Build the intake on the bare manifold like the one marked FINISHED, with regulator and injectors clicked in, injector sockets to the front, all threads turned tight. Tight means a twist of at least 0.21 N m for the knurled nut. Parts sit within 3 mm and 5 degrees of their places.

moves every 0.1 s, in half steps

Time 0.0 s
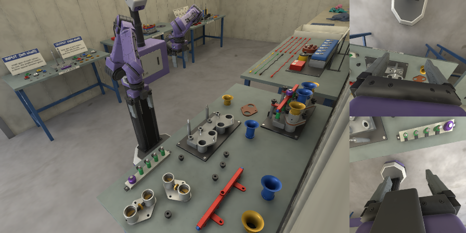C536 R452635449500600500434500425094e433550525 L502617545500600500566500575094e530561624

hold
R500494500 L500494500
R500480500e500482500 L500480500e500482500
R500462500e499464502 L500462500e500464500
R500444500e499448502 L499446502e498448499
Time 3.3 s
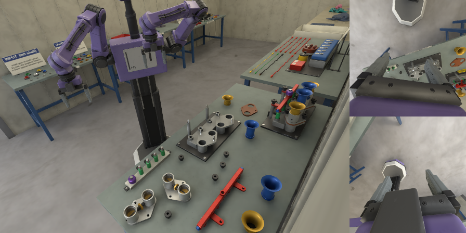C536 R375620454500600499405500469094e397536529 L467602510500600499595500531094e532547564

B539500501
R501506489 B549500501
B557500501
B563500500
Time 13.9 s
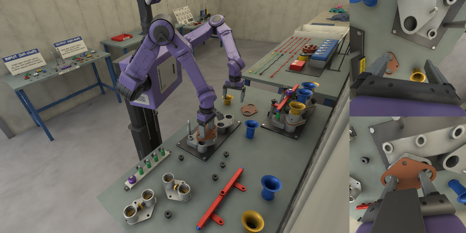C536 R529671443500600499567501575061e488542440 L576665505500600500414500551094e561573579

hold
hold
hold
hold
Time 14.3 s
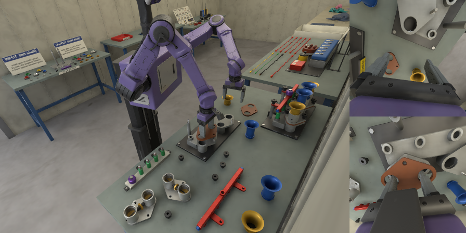C536 R529671443500600500566500575061e489543440 L576665505500600500414500551094e561573579

R502500501
R504502502
R502506501
R502510501
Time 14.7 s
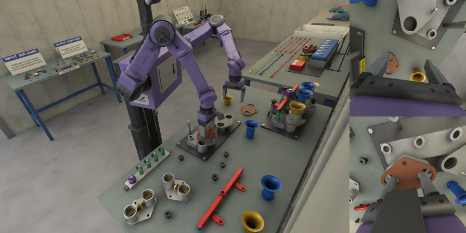C536 R529672444500600500566500575061e489543440 L576665505500600500414500551094e561573579

R500514500
R500514500
R500514500
R500512500
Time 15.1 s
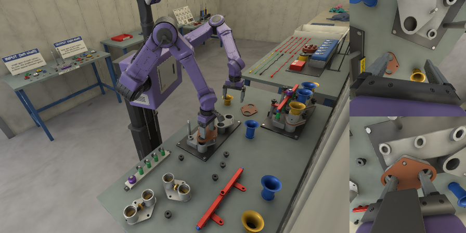C536 R529674444500600500566500575061e491544440 L576665505500600500414500551094e561573579

R500514500
R500514500
R500514500
R500512500
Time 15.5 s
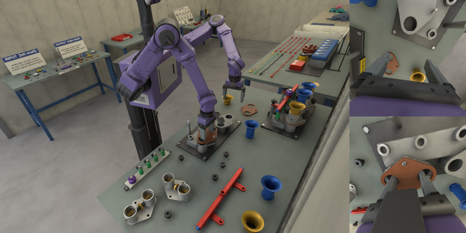C536 R529677444500600500566500575061e493546440 L576665505500600500414500551094e561573579

R500514500
R500514500
R500514500
R500512500
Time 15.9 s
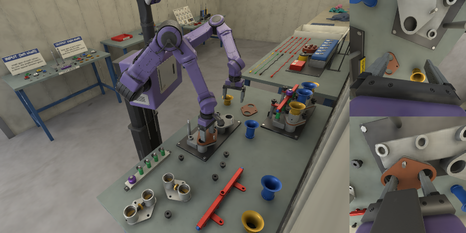C536 R529680444500600500566500575061e495548440 L576665505500600500414500551094e561573579

R500512500
R500512500
hold
hold
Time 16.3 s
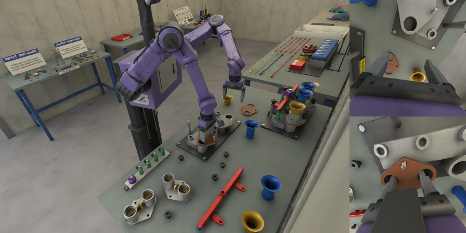C536 R529681444500600500566500575061e496549440 L576665505500600500414500551094e561573579

hold
hold
R500504500500500500517
hold
hold
